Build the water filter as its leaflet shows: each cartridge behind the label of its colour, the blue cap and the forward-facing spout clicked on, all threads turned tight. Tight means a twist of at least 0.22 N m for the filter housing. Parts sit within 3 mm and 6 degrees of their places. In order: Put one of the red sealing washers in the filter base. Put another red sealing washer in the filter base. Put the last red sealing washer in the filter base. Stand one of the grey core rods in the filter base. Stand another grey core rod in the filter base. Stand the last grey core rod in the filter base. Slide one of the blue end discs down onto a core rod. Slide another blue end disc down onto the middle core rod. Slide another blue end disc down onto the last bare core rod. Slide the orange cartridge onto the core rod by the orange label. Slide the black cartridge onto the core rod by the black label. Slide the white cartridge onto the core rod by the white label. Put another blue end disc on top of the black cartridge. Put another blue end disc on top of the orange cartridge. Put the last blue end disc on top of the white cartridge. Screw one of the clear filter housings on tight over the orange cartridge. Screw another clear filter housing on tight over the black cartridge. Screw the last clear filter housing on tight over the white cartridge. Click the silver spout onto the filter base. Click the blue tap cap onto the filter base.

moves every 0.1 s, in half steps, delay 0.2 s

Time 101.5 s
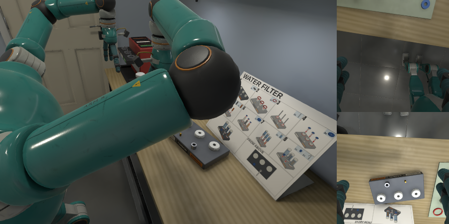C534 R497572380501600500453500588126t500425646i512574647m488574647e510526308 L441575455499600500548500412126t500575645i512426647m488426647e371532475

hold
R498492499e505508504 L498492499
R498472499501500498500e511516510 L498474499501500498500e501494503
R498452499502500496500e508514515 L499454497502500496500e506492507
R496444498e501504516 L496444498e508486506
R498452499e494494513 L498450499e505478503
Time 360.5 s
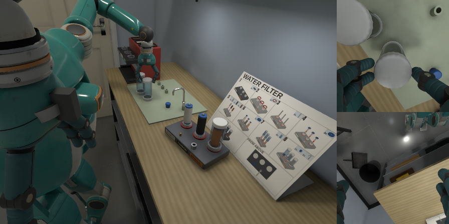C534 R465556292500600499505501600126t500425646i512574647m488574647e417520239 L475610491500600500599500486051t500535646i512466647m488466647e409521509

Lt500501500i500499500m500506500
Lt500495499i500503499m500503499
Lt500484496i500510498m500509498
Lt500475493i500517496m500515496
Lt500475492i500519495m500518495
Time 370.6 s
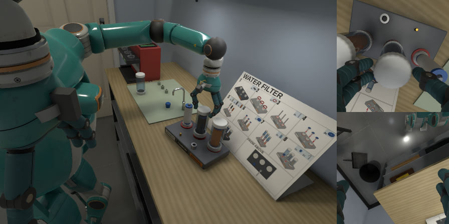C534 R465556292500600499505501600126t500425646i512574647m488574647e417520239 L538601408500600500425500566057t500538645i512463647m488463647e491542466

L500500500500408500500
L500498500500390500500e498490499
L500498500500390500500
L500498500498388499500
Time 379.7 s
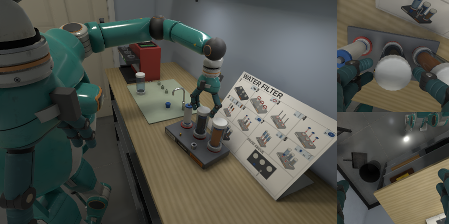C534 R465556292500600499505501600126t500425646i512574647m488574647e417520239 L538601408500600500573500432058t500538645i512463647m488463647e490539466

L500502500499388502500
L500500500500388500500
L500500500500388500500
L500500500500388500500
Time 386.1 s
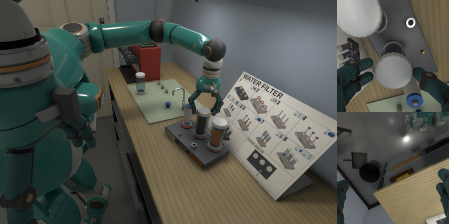C534 R465556292500600499505501600126t500425646i512574647m488574647e417520239 L538602408500600500401500485057t500538645i512463647m488463647e491541466

L500500500498396499500
L500500500499396502500
L500500500499398502500
L500500500500398500500
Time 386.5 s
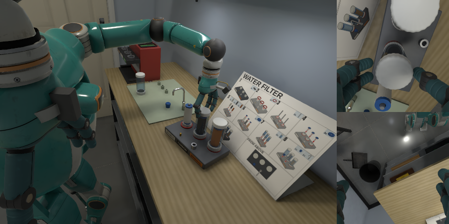C534 R465555292500600499505501600126t500425646i512574647m488574647e417520239 L538602408500600500438500421057t500538645i512463647m488463647e490541466

L500500500500398500500e499490497
L500500500500396500500
L500500500500396500500
L500502500500398500500t500496500i500504500m500504500
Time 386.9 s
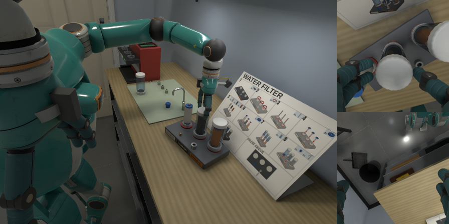C534 R465555292500600499505501600126t500425646i512574647m488574647e417520239 L538602408500600500509500400057t500538645i512463647m488463647e490540466

L502498501500398500500t500495500i500505500m500505500
L500498500500404500500t500495500i500505500m500505500
L500500500500438500500t500495500i500505500m500505500
Lt500500501i500505500m500505500
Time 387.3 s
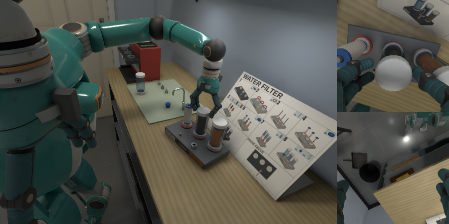C534 R465556292500600499505501600126t500425646i512574647m488574647e417519239 L538602408500600500575500434052t500535645i512466647m488466647e490539465

L500500500500496500500i500505500m500501500
Lt500499500i500501500
Lt500489497i500506498m500507498
Lt500479494i500512497m500514497
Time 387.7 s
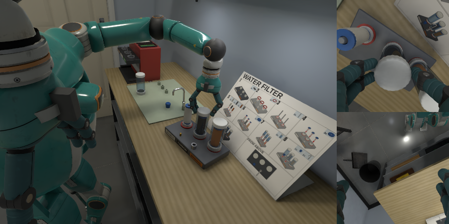C534 R465556292500600499505501600126t500425646i512574647m488574647e417519239 L538602408500600500590500457048t500534646i512470647m488468647e490539465

L500500500500508500500t500474492i500518495m500519495
L500500500500546500500m500519495
L502500501500588500500i500519495m500520495
L502500501500608500500i500518495
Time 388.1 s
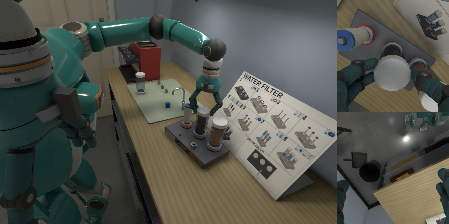C534 R465556292500600499505501600126t500425646i512574647m488574647e417519239 L538602408500600500587500452043t500531645i512472646m488469646e490539465

L502500501500612500500e501500498
L502500501500612500500
L502500501501606498500
L502500501501578498500
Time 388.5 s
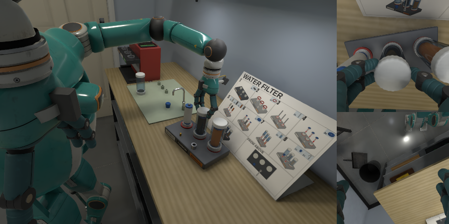C534 R465555292500600499505501600126t500425646i512574647m488574647e417519239 L538602408500600500528500404043t500531645i512472646m488470646e491540465

L501500503500546500500
L501500503500530500500
L501500503500526500500
L503500504500526500500
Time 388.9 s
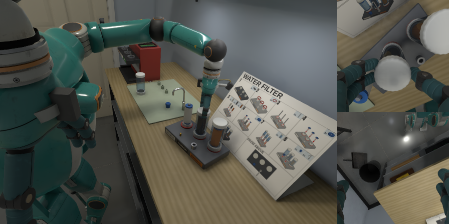C534 R465556292500600499505501600126t500425646i512574647m488574647e417519239 L538602407500600500478500402043t500531645i512472646m488470646e491540465

L503500504500526500500
L503500504500526500500
L503500504500526500500
L503500504501526498500
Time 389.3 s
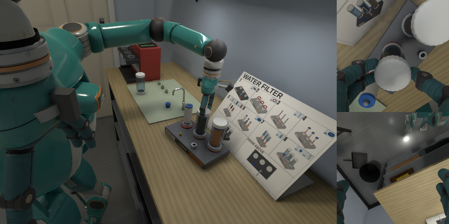C534 R465556292500600499505501600126t500425646i512574647m488574647e417519239 L538602407500600500459500409043t500532645i512472646m488470646e491541465

L503500504501526498500
L503500504500526500500
L503500504500526500500
L503500504500520500500
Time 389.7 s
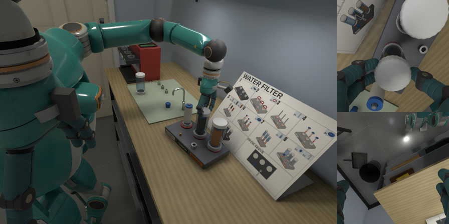C534 R465556292500600499505501600126t500425646i512574647m488574647e417519239 L538602407500600500442500419043t500532645i512472646m488470646e491541465

L500500500500500500500
L500500500500492500500
hold
hold
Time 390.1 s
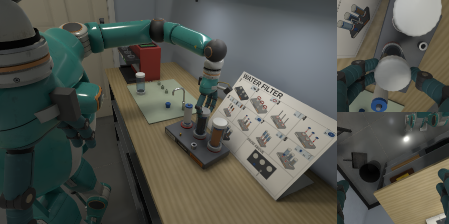C534 R465556292500600499505501600126t500425646i512574647m488574647e417519239 L538602407500600500437500423043t500531645i512472646m488470646e491541465

hold
Lt500477493i500516496m500517496
Lt500490498i500507499m500508499
Lt500501500i500499500m500499500
Lt500502500i500498500m500498500
Lt500503500i500497500m500497500
Lt500503500i500497500m500497500
Lt500506500i500493500m500495500
Lt500504500
Li500495500
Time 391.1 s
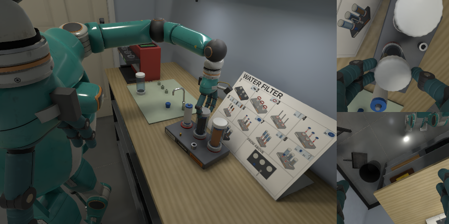C534 R465556292500600499505501600126t500425646i512574647m488574647e417519239 L538602407500600500437500422051t500536646i512468647m488466647e491541465

hold
hold
L498482504500498500500
L493458510500494500500t500501500i500498500m500498500
L481440526500484500500t500505500i500495500m500495500
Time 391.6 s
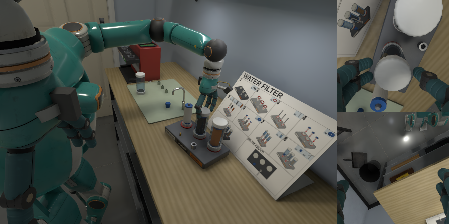C534 R465556292500600499505501600126t500425646i512574647m488574647e417519239 L538602407500600500437499422059t500539645i512463647m488463647e491541465

L465438546500472500500
L451448567500458500500
L438464584499448502500t500501500
L431480594499442502500
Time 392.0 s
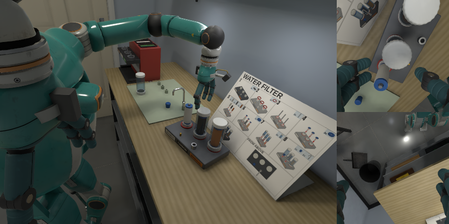C534 R465556292500600499505501600126t500425646i512574647m488574647e417519239 L534591413500600500446500416065t500542646i512459647m488459647e487536471

L429490599499440502500
L426500600501438503500
L426506600501438503500
L427506598499440502500
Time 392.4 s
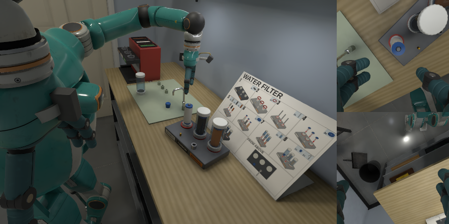C534 R465556292500600500505500600126t500425646i512574647m488574647e417519239 L520586432501600499485499401068t500543645i512458647m488458647e472531490

L429506599500440500500
L430508597502440501500
L427510598501438503500
L427510598499438502500
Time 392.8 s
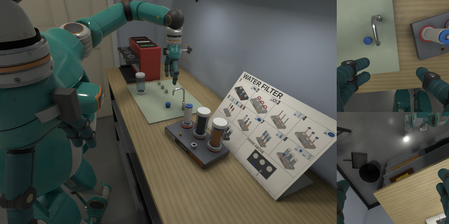C534 R465556292500600500505500600126t500425646i512574647m488574647e417519239 L504587453501600499530499405068t500543645i512458647m488458647e449528505

L428508601500440500500
L429506599500440500500e382478502
L429508599499440502500
L429512599499438502500
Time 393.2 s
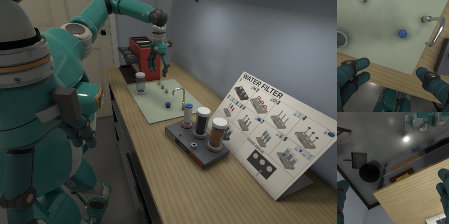C534 R465556292500600500505500600126t500425646i512574647m488574647e417519239 L488589474501600500569499428068t500543645i512458647m488458647e423522510

L427516598502440501500
L432526592502444501500
L440542580502450501500e449492482
L459550558502464501500
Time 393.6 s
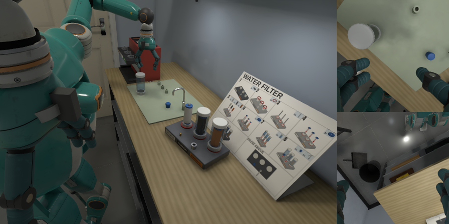C534 R465556292500600499505501600126t500425646i512574647m488574647e417519239 L473592495500600499594499466068t500543645i512458647m488458647e400518507

L478550532500480500500
L491534514
hold
L500502500502500501500
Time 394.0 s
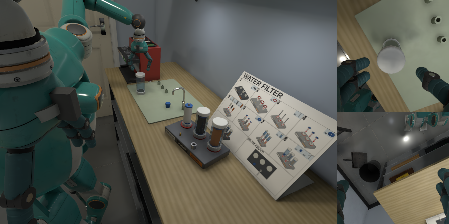C534 R465556292500600499505501600126t500425646i512574647m488574647e417519239 L464601508500600500600500493068t500543645i512458647m488458647e394517504

hold
hold
L500514496
L499528493
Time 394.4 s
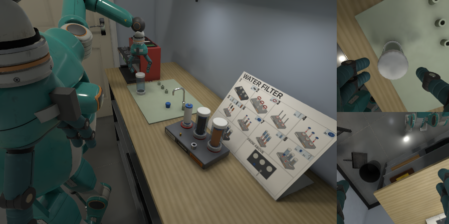C534 R465555292500600499505501600126t500425646i512574647m488574647e417519239 L463603508500600500600500493068t500543645i512458647m488458647e394517505

L500532496
L501528498
L500518500
hold
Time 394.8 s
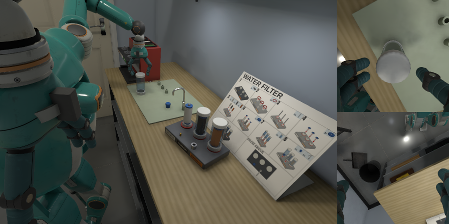C534 R465556292500600499505501600126t500425646i512574647m488574647e417519239 L463608508500600500600500493068t500543645i512458647m488458647e396517505

hold
Lt500496500i500504500m500504500
Lt500495500i500505500m500505500
Lt500495500i500505500m500505500
Lt500495500i500505500m500505500
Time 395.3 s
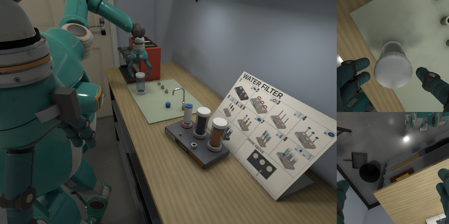C534 R465555292500600499505501600126t500425646i512574647m488574647e417519239 L463610508500600500600500493067t500543646i512459647m488459647e397517505

Lt500495500i500505500m500505500
Lt500495500i500505500m500505500
Lt500495500i500505500m500505500
Lt500495500i500505500m500505500
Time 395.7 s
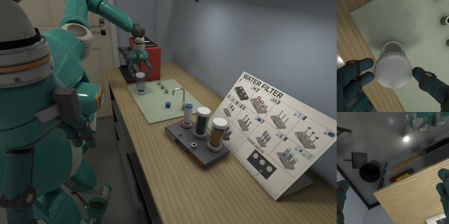C534 R465556292500600499505501600126t500425646i512574647m488574647e417519239 L463610508500600500600500493054t500536646i512465647m488465647e397517505

Lt500499500i500501500m500505500
Lt500501500m500505500
Lt500495499i500504499m500503499
Lt500484497i500511498m500509498
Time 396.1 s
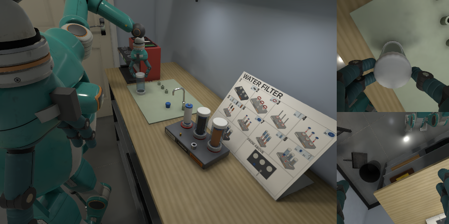C534 R465556292500600499505501600126t500425646i512574647m488574647e417519239 L463610508500600500600500493047t500534646i512468647m488470647e397517505

Lt500475493i500517496m500515496
Lt500474492i500519495m500518495
Lt500475491i500521494m500519494
L500496500
L500492500
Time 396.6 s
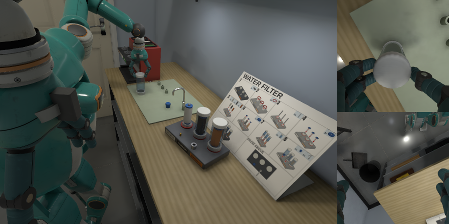C534 R465556292500600499505501600126t500425646i512574647m488574647e417519239 L463610508500600500600500493043t500531645i512469647m488471647e397517505

L500486500t500476492
L500484500
L500488500
hold
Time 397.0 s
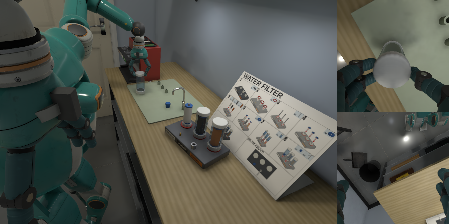C534 R465556292500600499505501600126t500425646i512574647m488574647e417519239 L463608508500600500600500493043t500530645i512469646m488471646e397517505

hold
hold
L504472495500498500500
L510444487500492500500e486502498
L525424470500482500500e496504500
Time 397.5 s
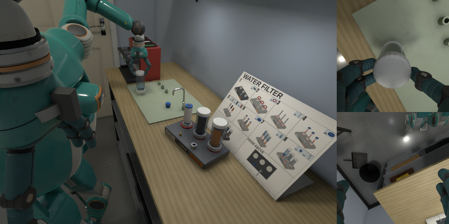C534 R465556292500600499505501600126t500425646i512574647m488574647e417519239 L463607508500600500600500493043t500530645i512469646m488471646e396516505

L543416452500472500500e517504506
L556420433497464501500e542504513
L565428422497456501500e564508519
L572440417500452500500
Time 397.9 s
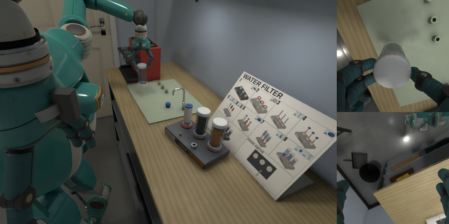C534 R465556292500600499505501600126t500425646i512574647m488574647e417520239 L468592502500600501600500506043t500530645i512469646m488471646e396517505

L575448412500448500500
L576454410498446499500
L579458407497446501500
L579460407497446501500
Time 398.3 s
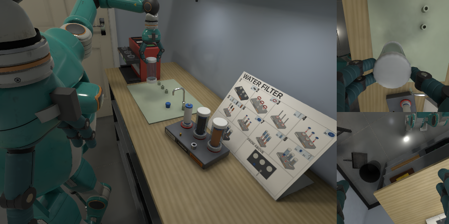C534 R465556292500600499505501600126t500425646i512574647m488574647e417519239 L483579484500600501592500539043t500530645i512469646m488471646e413519509

L577462408500444500500
L577462408500444500500e625514464
L579462407500446500500e621506449
L580464405500446500500e614498437
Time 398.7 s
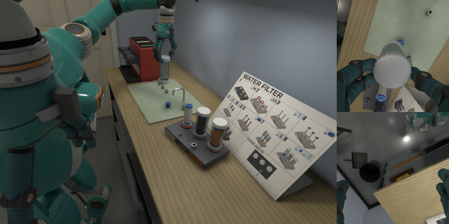C534 R465555292500600499505501600126t500425646i512574647m488574647e417519239 L500570465500600500570500572043t500530645i512469646m488471646e440525507

L578472406500444500500
L579480407500444500500
L576494410500446500500
L565518422499454497500
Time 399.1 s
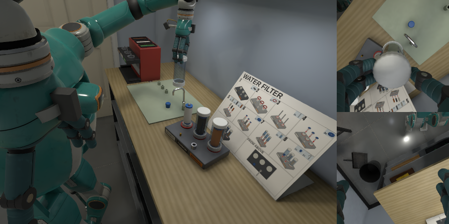C534 R465556292500600499505501600126t500425646i512574647m488574647e417519239 L517563445499600500535500594043t500530645i512469646m488471646e465525494

L551538438499464497500
L532550464499478497500
L517548484500490500500
L504532495500496500500
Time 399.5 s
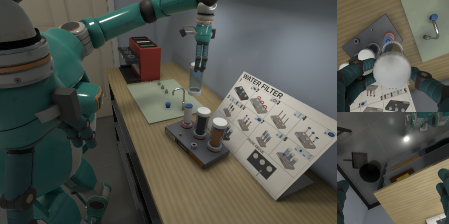C534 R465556292500600499505501600126t500425646i512574647m488574647e417519239 L531565428499600500502500600043t500530645i512469646m488471646e480526479

hold
hold
hold
L480502500500486500500
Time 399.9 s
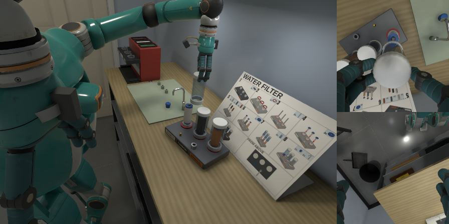C534 R465555292500600499505501600126t500425646i512574647m488574647e417519239 L533572426500600500497500600043t500530645i512469646m488471646e482529477

L462506500500472500500
L462512500498466499500
L476524500498468499500
L487546498499468502500
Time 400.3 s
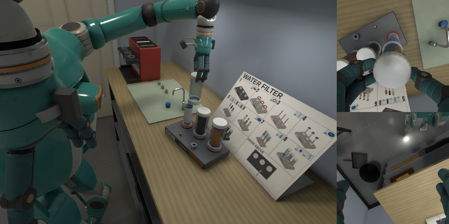C534 R465556292500600499505501600126t500425646i512574647m488574647e417519239 L529573426500600500487500599043t500530645i512469646m488471646e480529480

L497564501499470502500
L500576500500480500500
L500580500
L500568500
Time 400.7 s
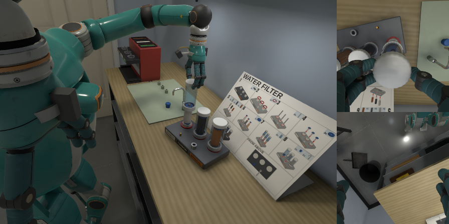C534 R465556292500600499505501600126t500425646i512574647m488574647e417519239 L526582425500600500464500593043t500530645i512469646m488471646e479532483

L500550500
L500532500
L500520500
L500510500
